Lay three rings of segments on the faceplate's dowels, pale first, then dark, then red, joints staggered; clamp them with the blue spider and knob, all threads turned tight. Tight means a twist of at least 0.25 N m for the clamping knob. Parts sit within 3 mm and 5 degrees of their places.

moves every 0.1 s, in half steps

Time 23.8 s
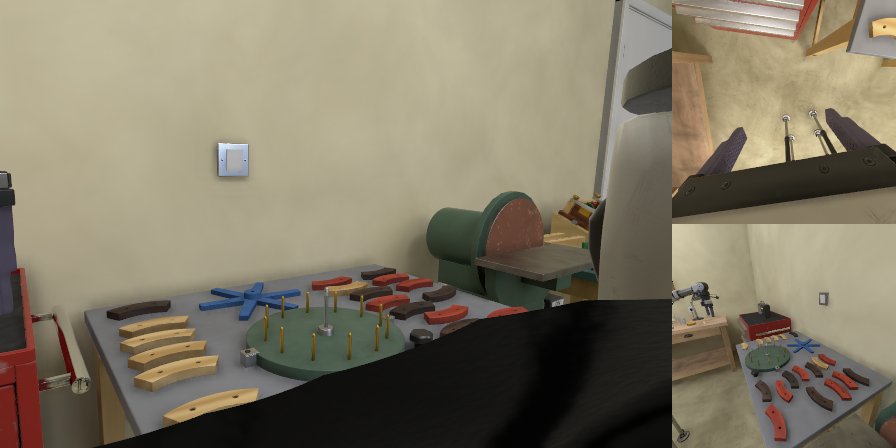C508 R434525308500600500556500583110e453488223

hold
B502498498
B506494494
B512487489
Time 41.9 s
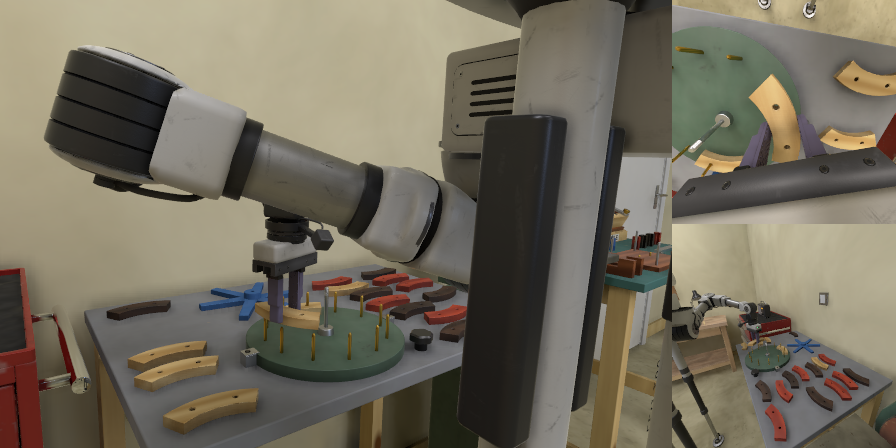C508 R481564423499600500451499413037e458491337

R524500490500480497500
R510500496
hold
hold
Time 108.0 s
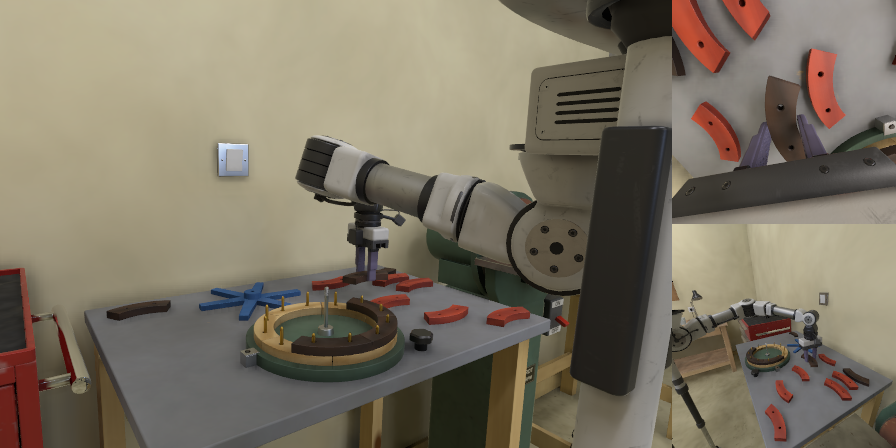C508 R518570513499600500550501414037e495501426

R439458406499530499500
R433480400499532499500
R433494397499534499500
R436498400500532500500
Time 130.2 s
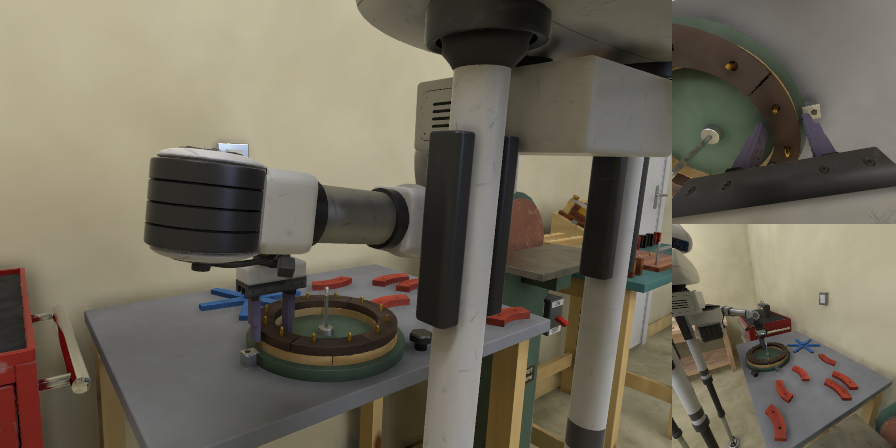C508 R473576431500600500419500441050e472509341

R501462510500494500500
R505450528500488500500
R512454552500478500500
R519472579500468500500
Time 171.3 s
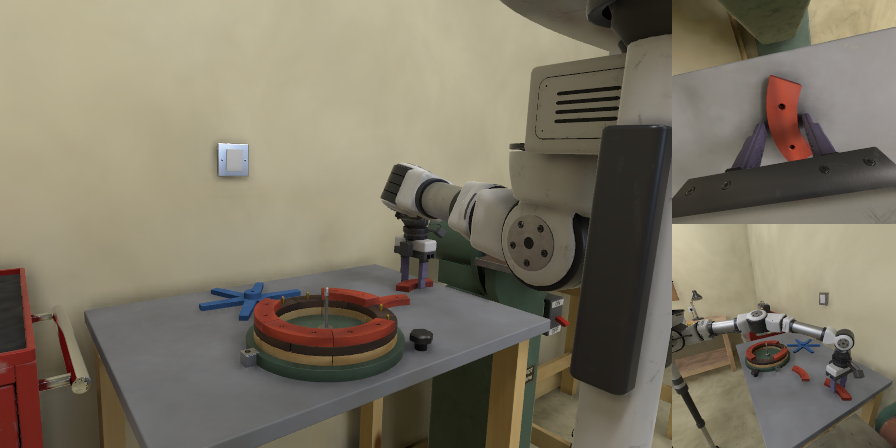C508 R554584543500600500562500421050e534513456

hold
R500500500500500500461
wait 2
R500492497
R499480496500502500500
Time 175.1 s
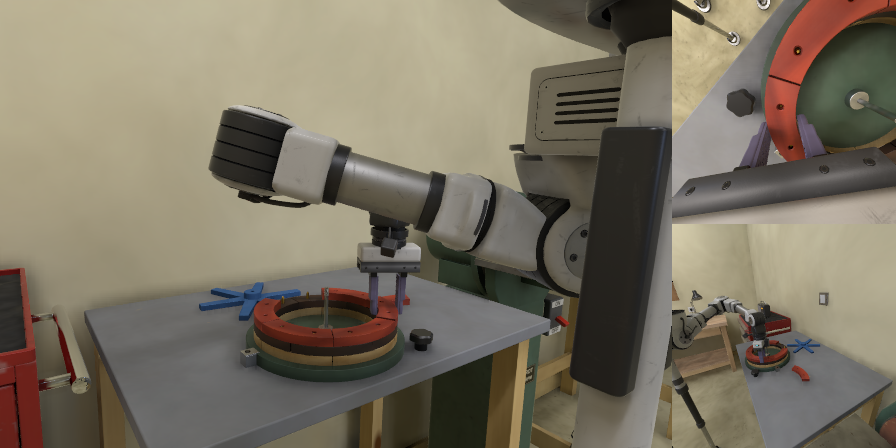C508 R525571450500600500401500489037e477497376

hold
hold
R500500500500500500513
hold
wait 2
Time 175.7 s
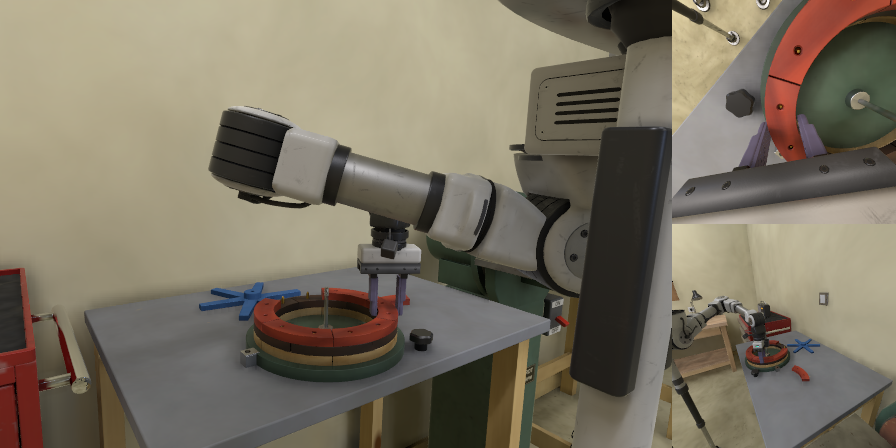C508 R525571450500600500401500489045e477497376

hold
hold
R500498500
R500486500
R499474504500502500500
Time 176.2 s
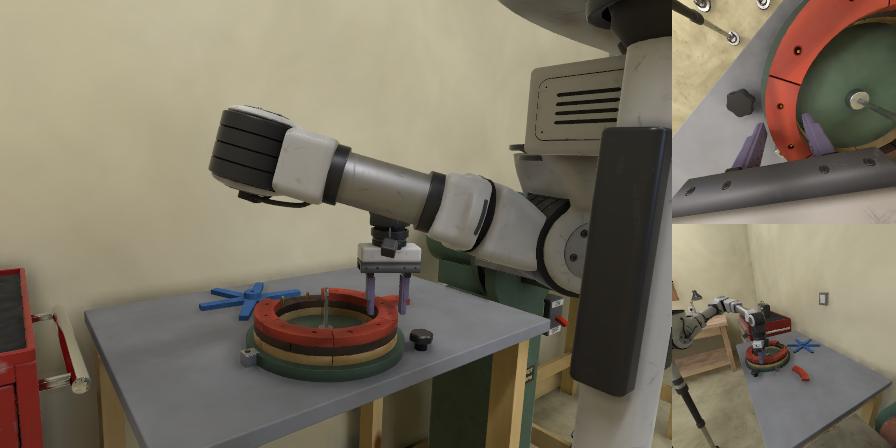C508 R525570450500600500401500489050e477497375

R501462518500510500500
R505458537500522500500
R509470564500536500500
R512488589500548500500
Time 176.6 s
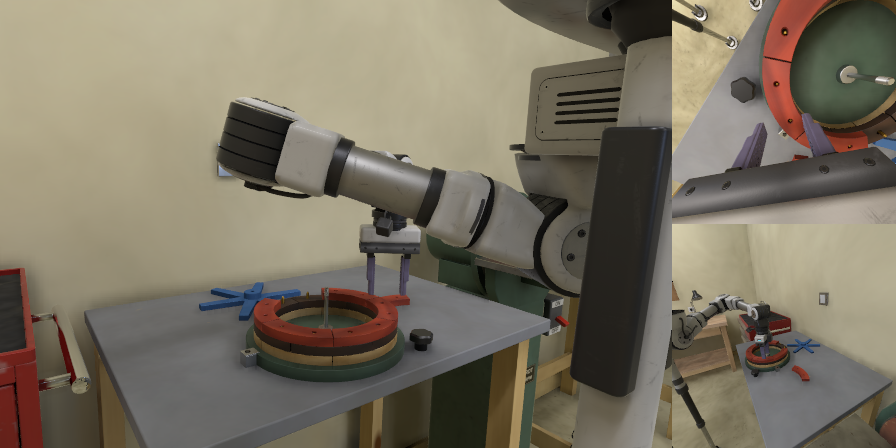C508 R525563456500600500400500500050e478495382

R513500610500558500500
R515502622500566500500
R515508625500570500500
R515518622501568501500
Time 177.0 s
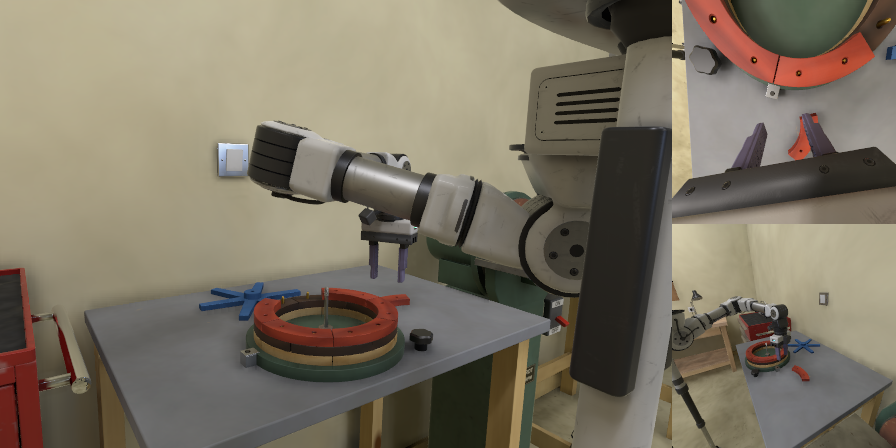C508 R529563482500600499413501549050e483500405

R513536610501560501500
R510552591501550501500
R508548562503534500500
R505532537503520500500
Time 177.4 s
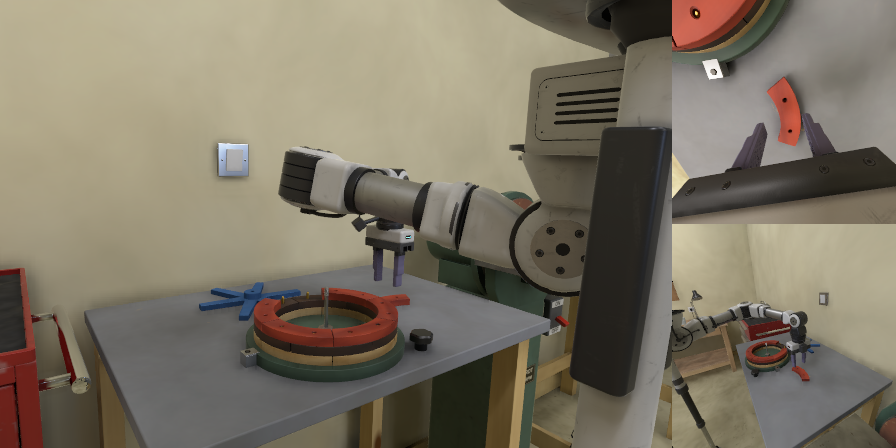C508 R531572502500600499436500577050e490507422

R500516517501510499500
R500506506500504500500
hold
hold
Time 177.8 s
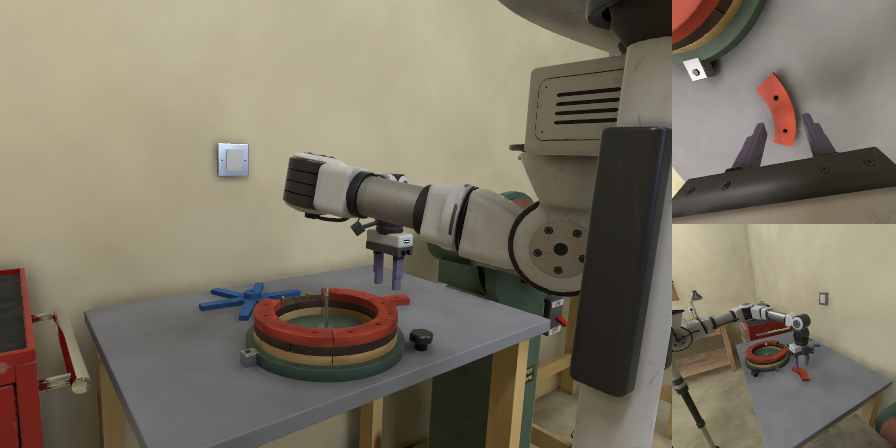C508 R531574504500600500440500580050e491509424

R499512499
R499526499
R500538500
R501542499
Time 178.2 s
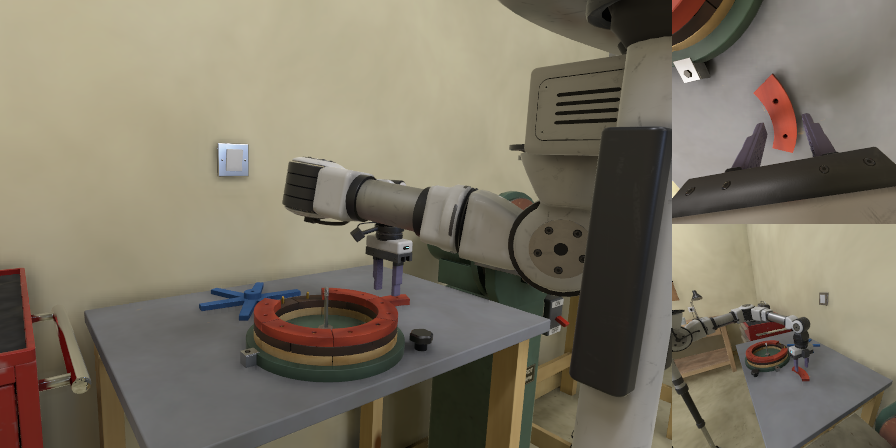C508 R531577504500600500439500580050e491511424

R501536499
R500524500
R500512500
hold
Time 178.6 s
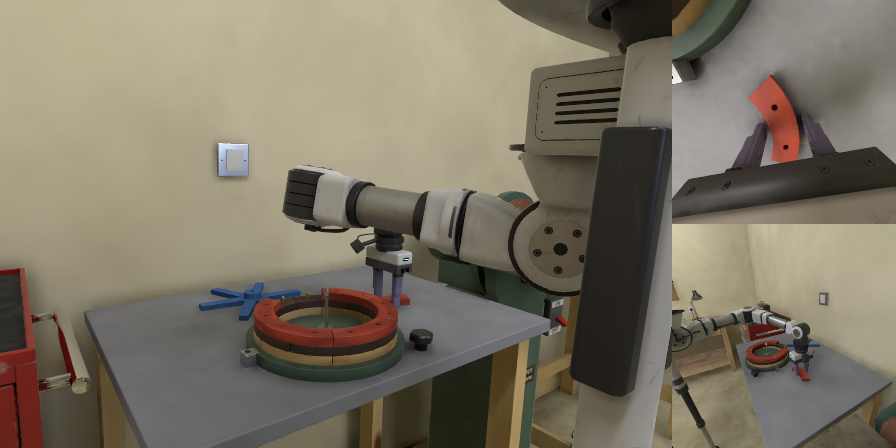C508 R531584504500600500439500580050e491514424

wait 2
R500500500500500500460
R500500500500500500460
R500500500500500500460
hold
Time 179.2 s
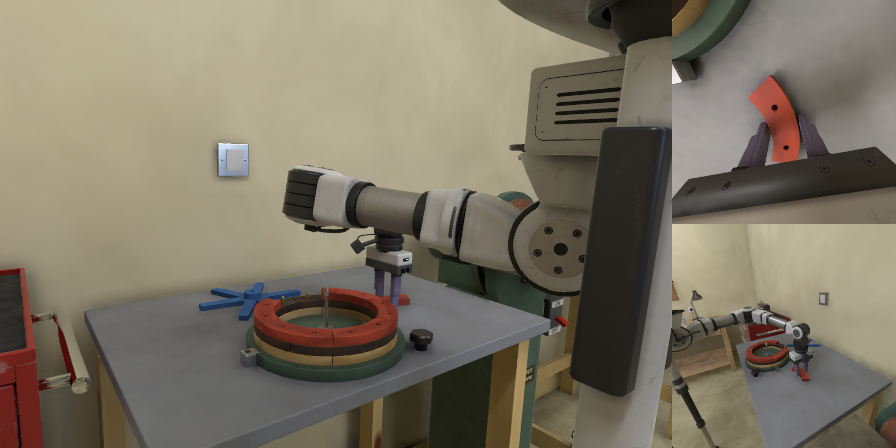C508 R531584504500600500439500580038e491514424

R500500500500500500460
hold
R497492500
R496478499
R483454488
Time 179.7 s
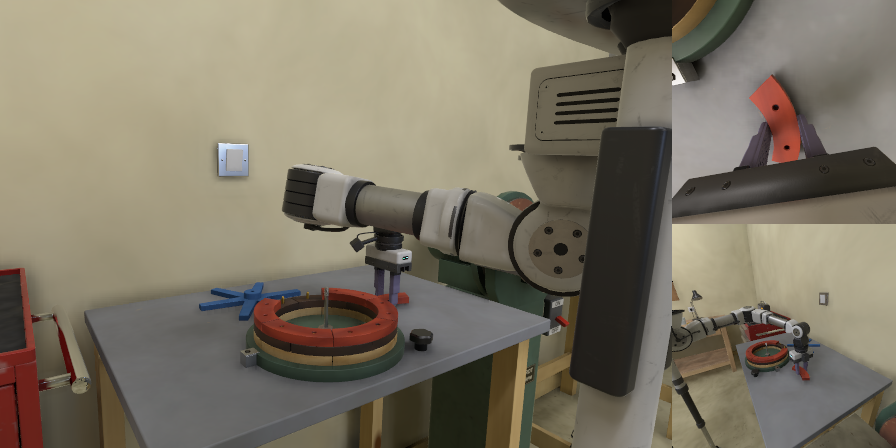C508 R531582504500600500439500580037e491513424

R465428476
R440416461e470464443
R417422447500502500500
R399444436
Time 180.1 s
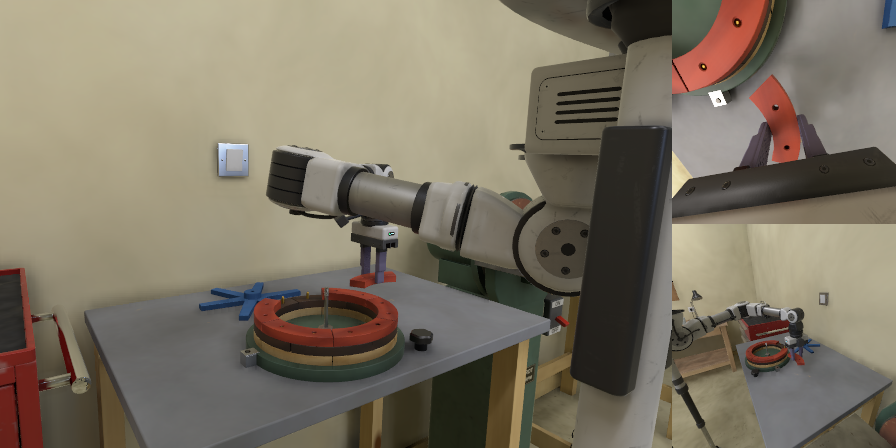C508 R519566496500600500440500580037e485506412

R391470431
R388490428
R388498428500502500500
R396500434
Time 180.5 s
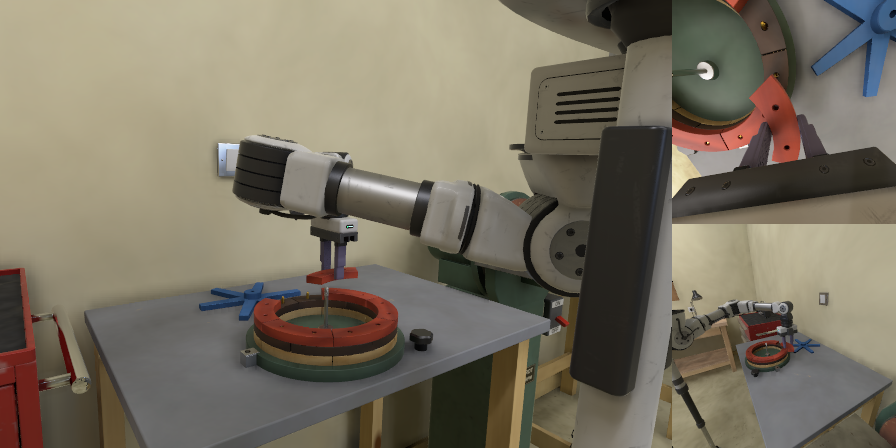C508 R496562481500600500441500580037e478504392

R410500442
R431504455
R455510471
R476510484
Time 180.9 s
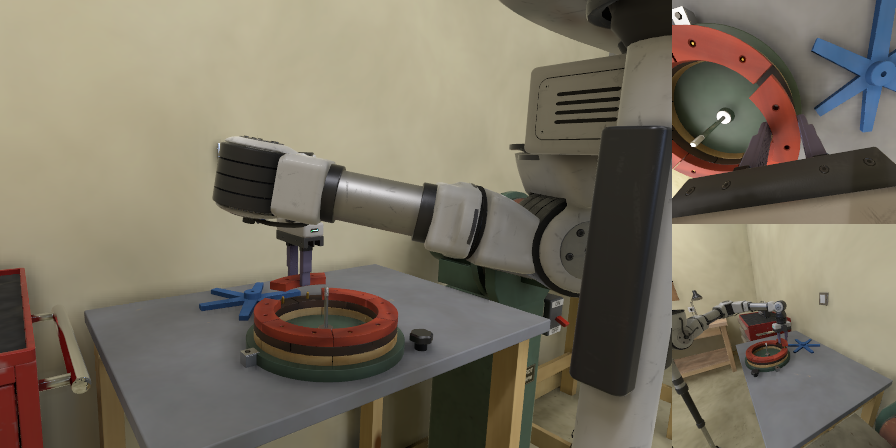C508 R481563471500600501441500581037e475505381

hold
hold
hold
R500500500
hold
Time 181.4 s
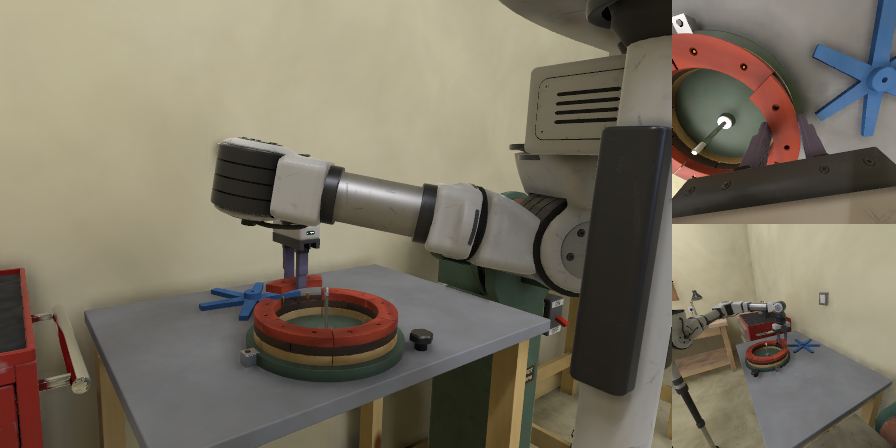C508 R479564470500600500441500581037e475505380

R499504501
R497508503
R497514503499500501500
R500516500
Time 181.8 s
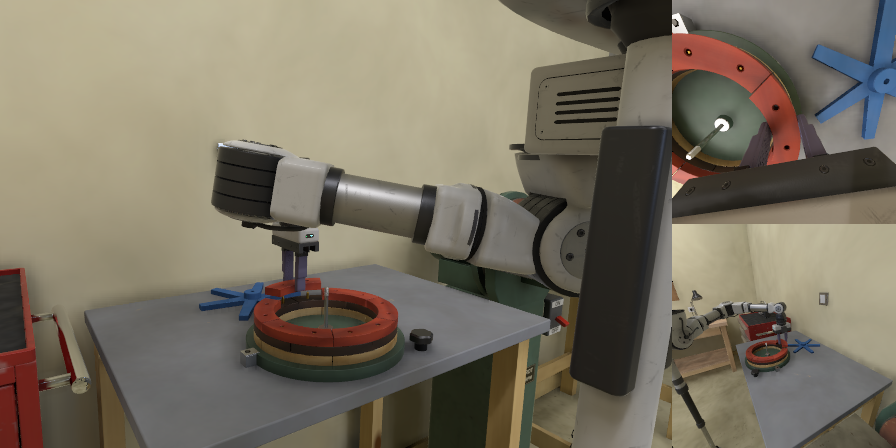C508 R479566471499600500441500581037e475506381

R501518499
R501520499
R500520500
R500520500500500500500
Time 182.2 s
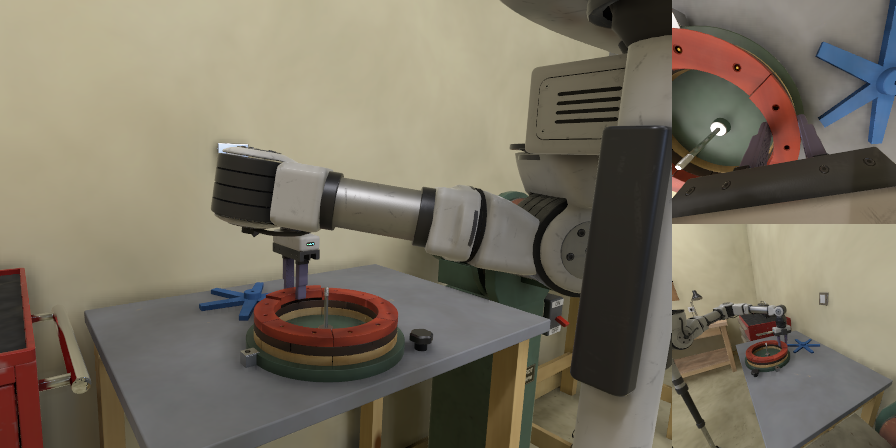C508 R479570470500600499441500581037e475508381

R499512501
hold
R499502501
hold
R499502501500500500517
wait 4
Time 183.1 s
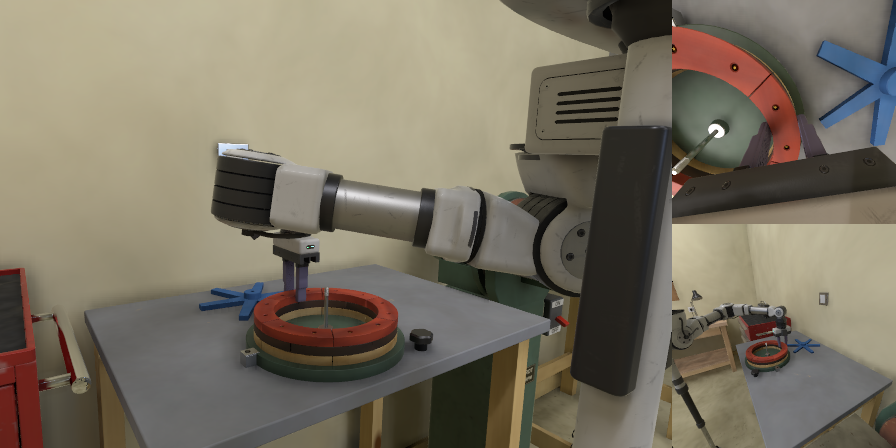C508 R479571470500600499441500581037e475509381

hold
hold
hold
R500498500
R500486500
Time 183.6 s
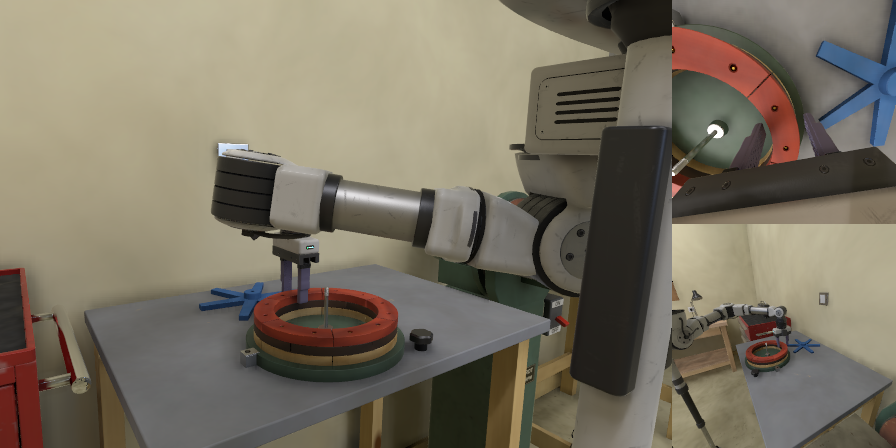C508 R479571471500600500441500581054e475509381

R497472503
R486462514
R473462532
R454478556
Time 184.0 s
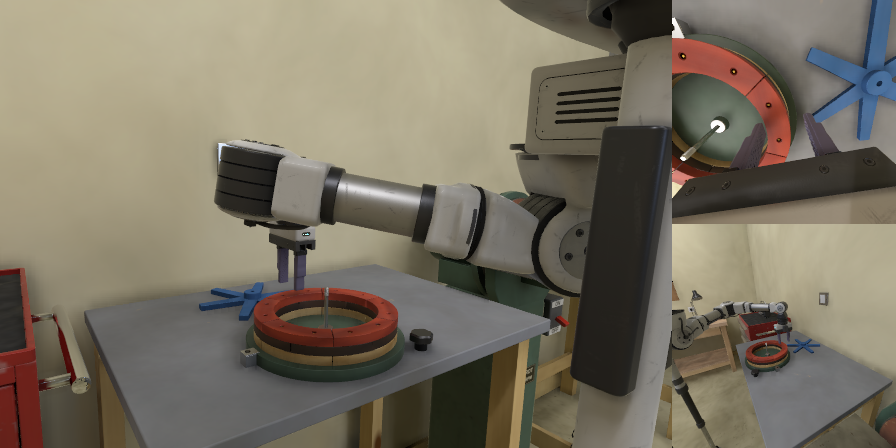C508 R476564474500600500441500581054e476506384

R437494576
R425502590
R421506597
R425520590
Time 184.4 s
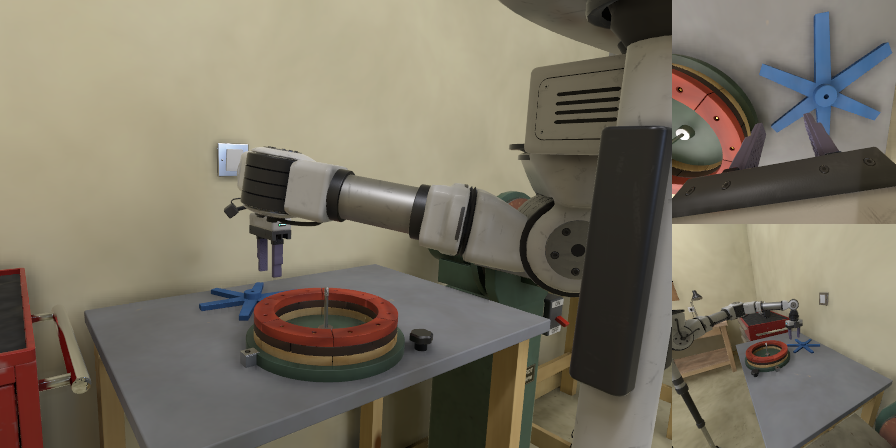C508 R462564492501600499441501581054e481508404

R437534576501500501500
R455536552
R473530532
R486518514
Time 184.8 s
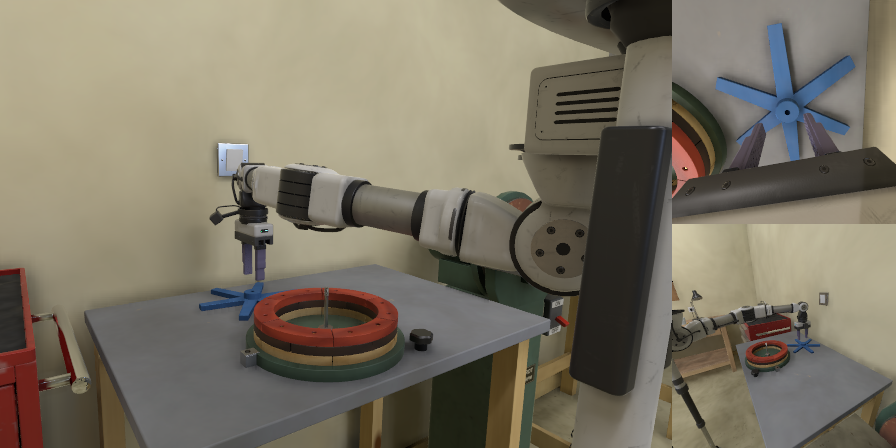C508 R452570503501600500441501581054e489513422

hold
R499500501
hold
R500502500
R500514500
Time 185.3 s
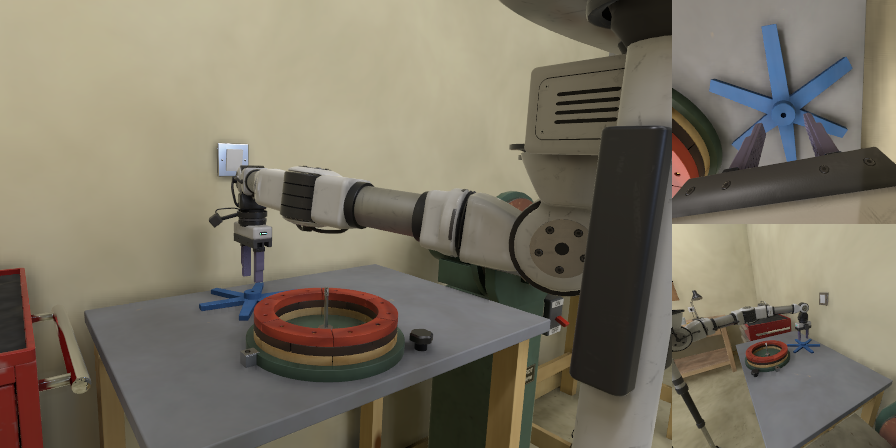C508 R451571504500600500441500581054e490514423

R500526500
R500536500
R500542500
R500536500
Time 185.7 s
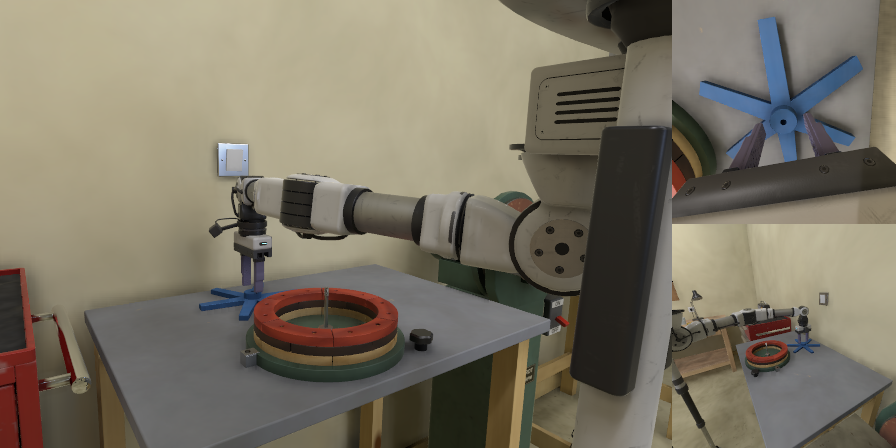C508 R451578504500600500441500581054e490517423

R500524500
R500512500
hold
R500500500
hold
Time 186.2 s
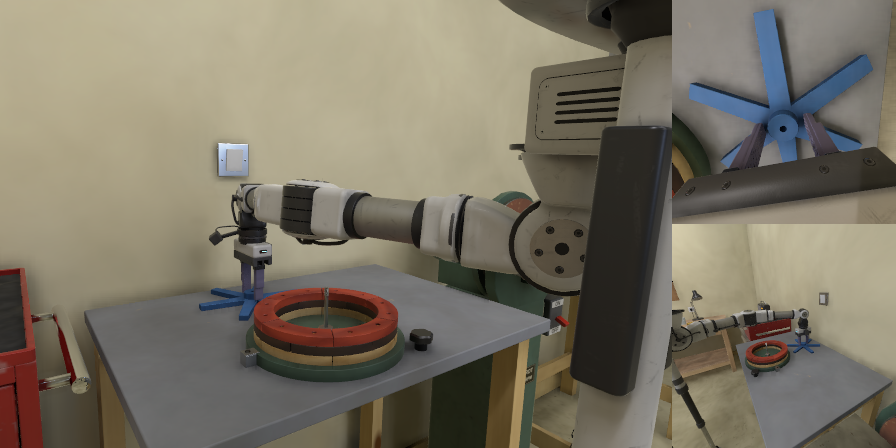C508 R451581504500600500441500581054e490519423

R500500500500500500460
R500500500500500500460
R500500500500500500460
R500500500500500500460
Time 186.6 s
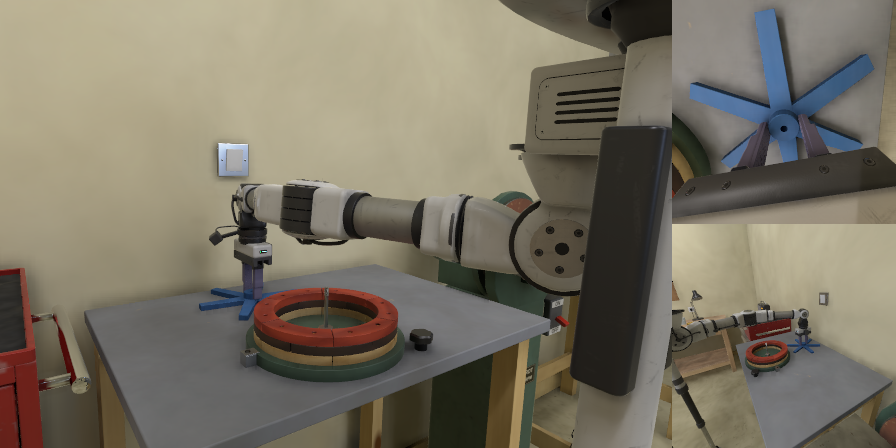C508 R451581504500600500441500581040e490519423

R500500500500500500490
R500500500500500500490
R500498500500500500490
R500488500
R501474499
R509450489
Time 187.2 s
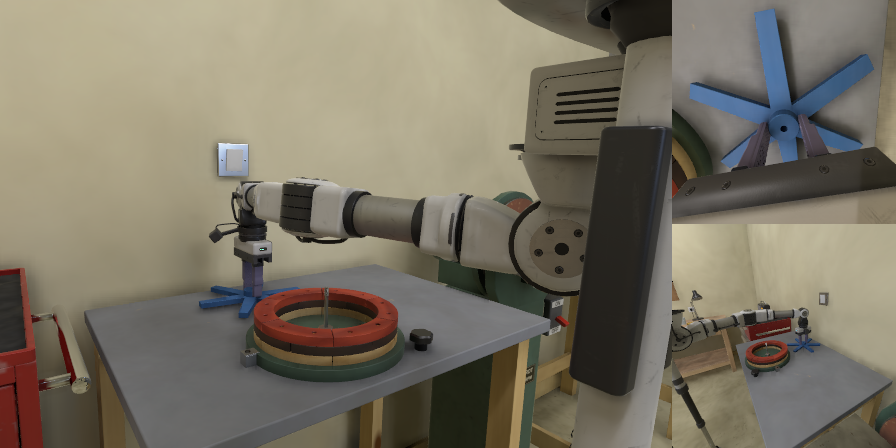C508 R451580504500600500441500581040e490518422

R519428476
R532412458500498500500
R546410441
R560416424499496499500
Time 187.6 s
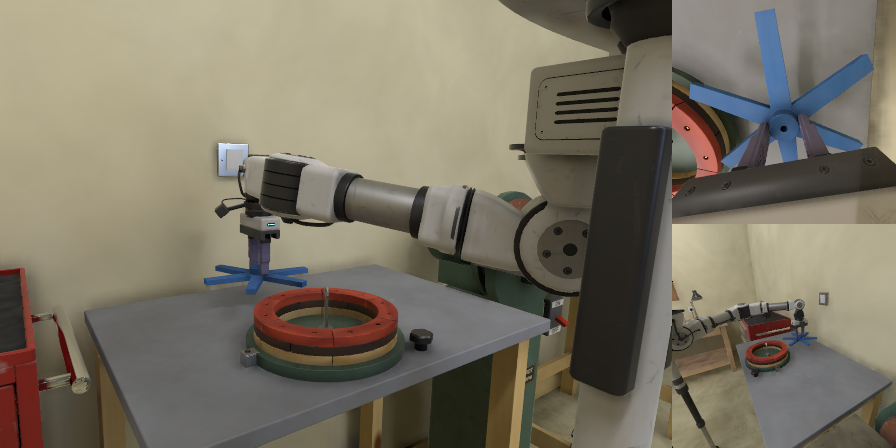C508 R457562496499600500440499580040e483508409

R570426415500496497500
R575450408500496497500
R575472405499496499500
R575488405499496499500e486490405
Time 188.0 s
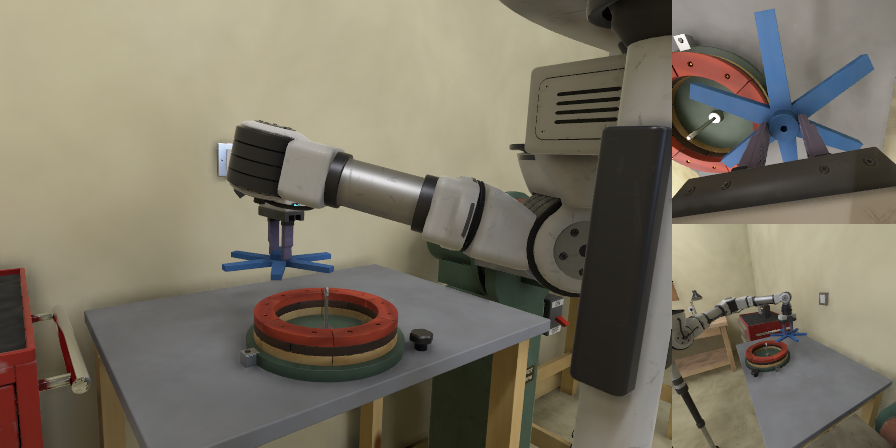C508 R472551477499600500438499578040e477499387

R575496408500496497500
R573500409500496497500
R570500412499496499500
R563498424
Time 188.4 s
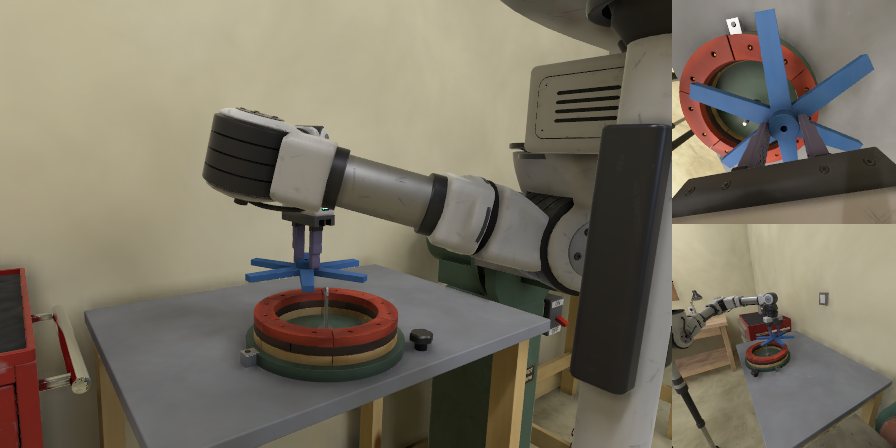C508 R488551458499600500436499577040e476498368

R552498438499498499500
R534500458
R520500475
R509500489
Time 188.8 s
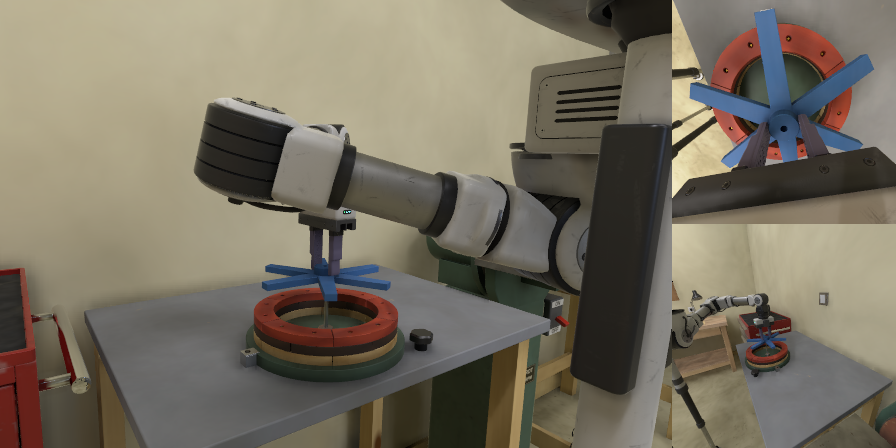C508 R495551448500600500435500576040e477497360

hold
hold
R500498500
hold
R501502501500498500500
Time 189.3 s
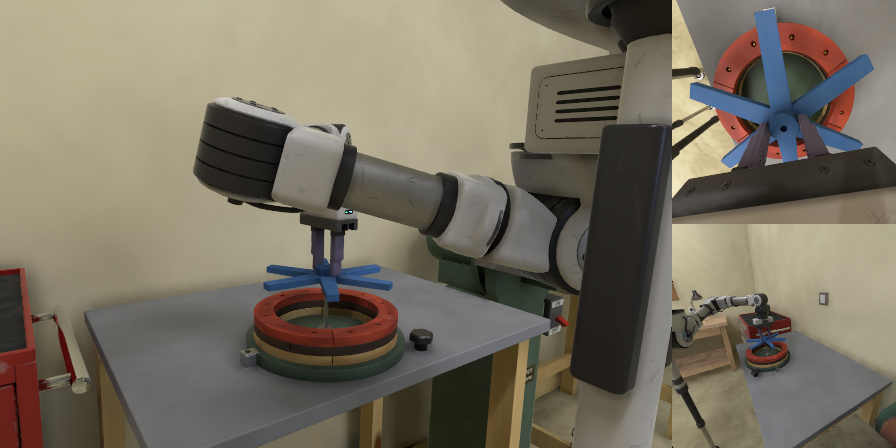C508 R496551447500600500435500576040e477497359

R501508501499498499500
R501512501
R500512500
R501514499
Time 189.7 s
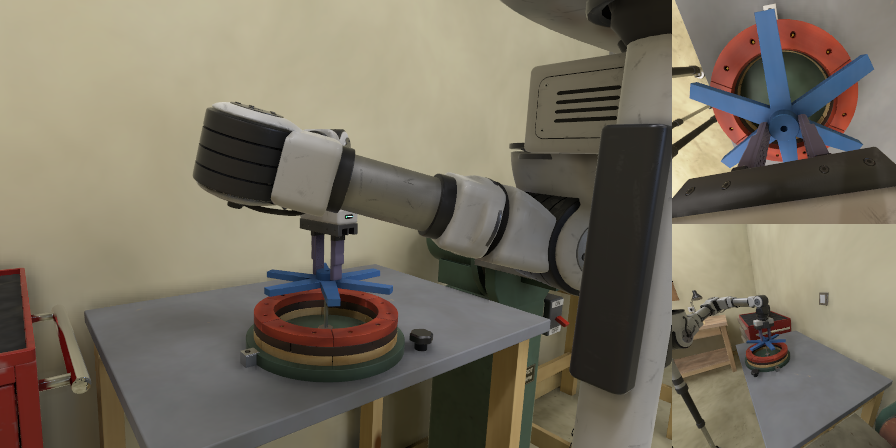C508 R496553447501600499435501576040e477498360

R501516499
R500522500
R500528500
R500532500
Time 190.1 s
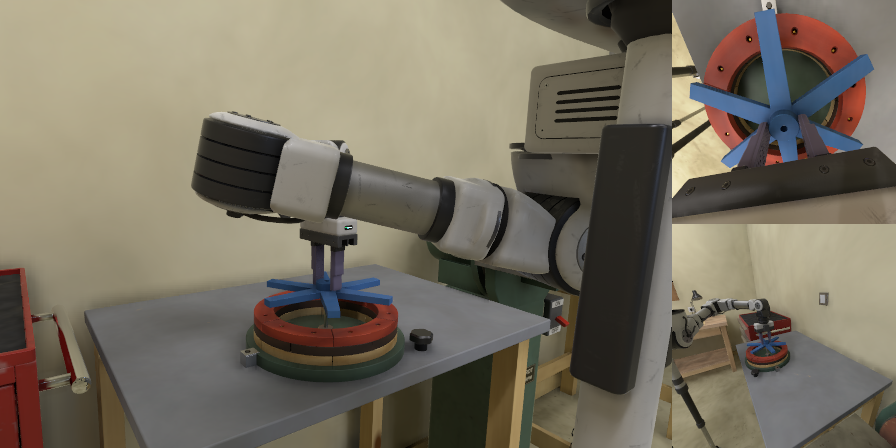C508 R496559447501600499435501576040e476500360

R500532500
R501528501
R500524500
R500514500
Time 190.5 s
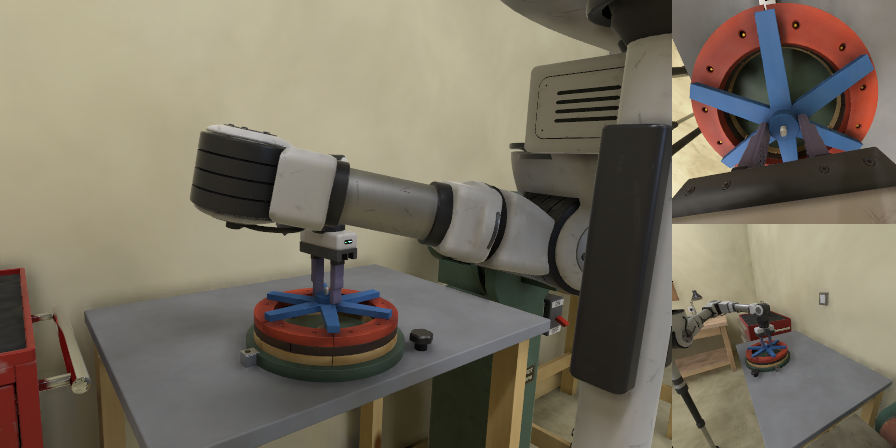C508 R496564447501600499435501576040e476503360

hold
hold
R500502500500500500516
hold
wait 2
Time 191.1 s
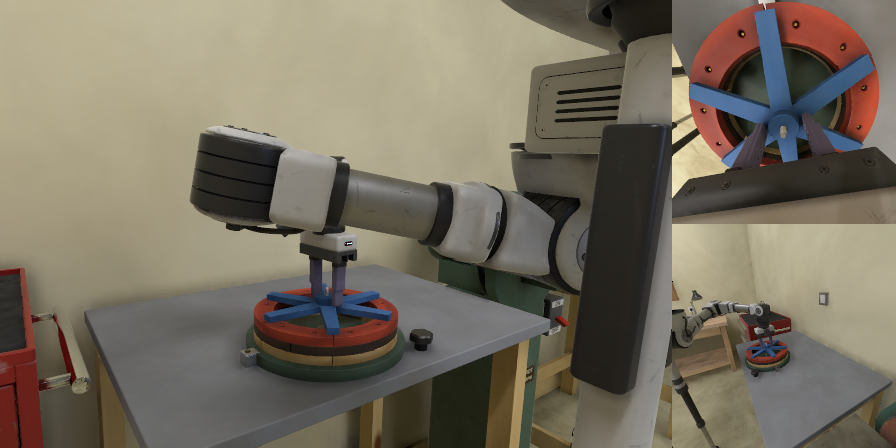C508 R496565447500600499435501576056e476503360

hold
hold
R500496500
R500486500
R503470500500496500500
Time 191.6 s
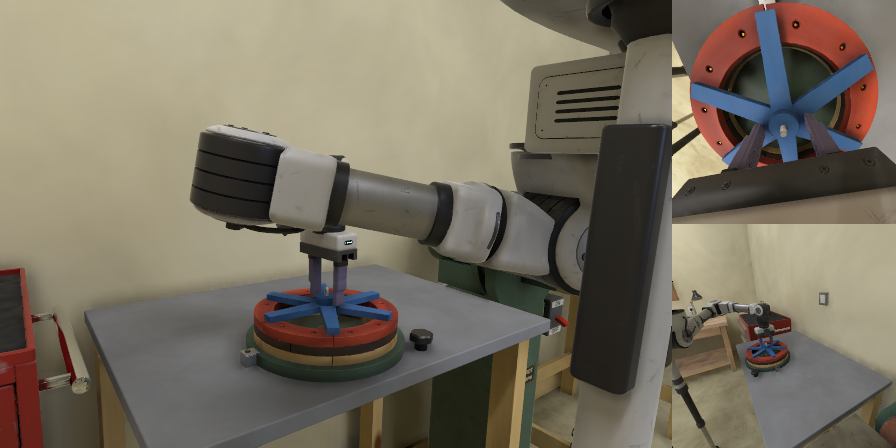C508 R496564447500600499435501576056e476503360

R513444499500486500500
R525428498500472500500
R542436495500450500500
R558456494500430500500
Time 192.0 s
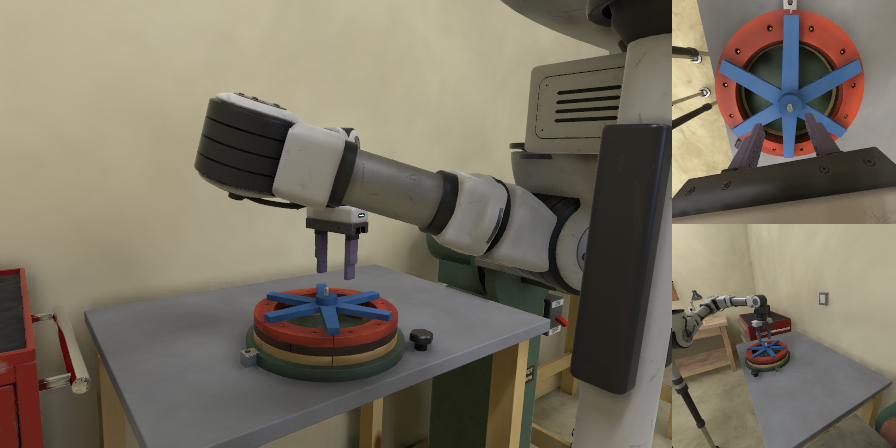C508 R502551447500600500420500560056e478495360

R572478494500416500500e508468511
R581494494500408500500e503484517
R584510491499404499500e504484524
R581524491499402499500e500494531
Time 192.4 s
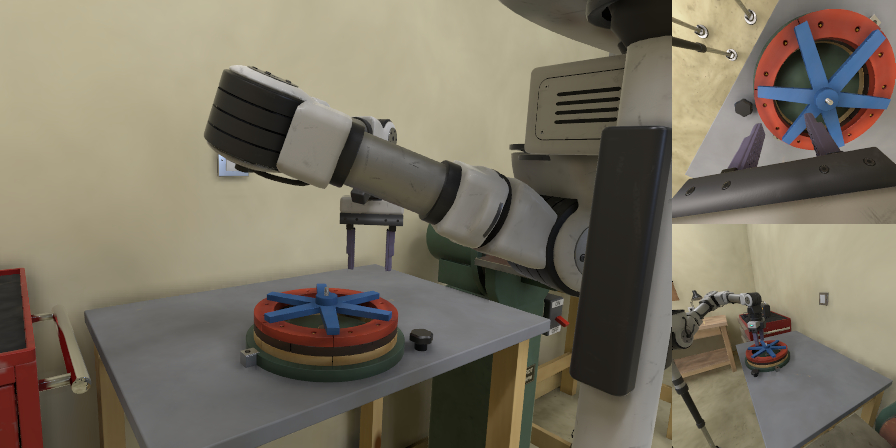C508 R516548446500600500400500508056e480489364

R582544493500402500500e499492540
R581564491500404500500e501490547
R571574492500416500500e494514554
R559574495501430499500e491526551
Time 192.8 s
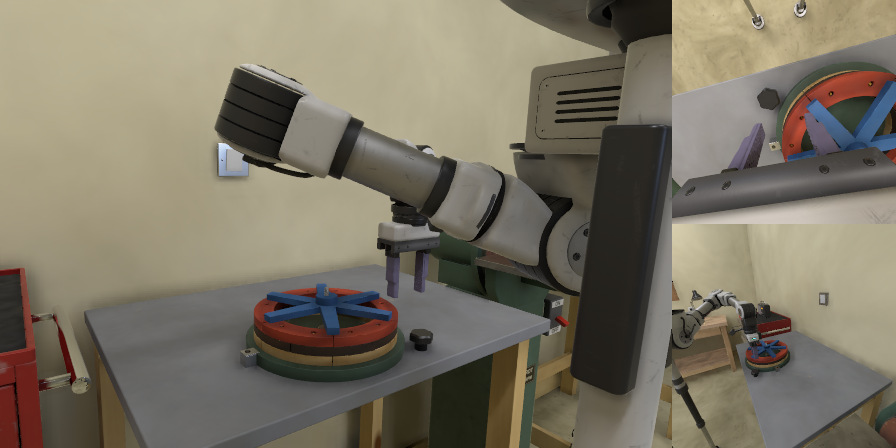C508 R533559444500600500418499443056e479488374

R542556498501450499500e497518542
R525534498500468500500
R511514497
R503504500500496500500
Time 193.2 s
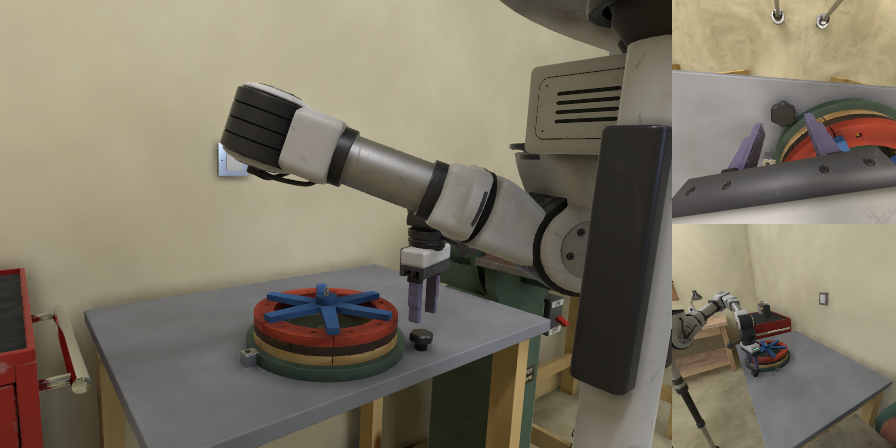C508 R541570443500600500441500419056e479491381

R500500500
hold
hold
R499500501500492500500
R499500501500484500500
